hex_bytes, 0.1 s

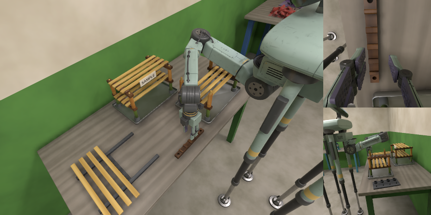R 66 707 492, 0 100 0, -69 0 72, 39. Base. Camera 1552, -7 73 68, 100 10 0

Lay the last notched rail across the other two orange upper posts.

8107F68087F77E57EAAC5800800800
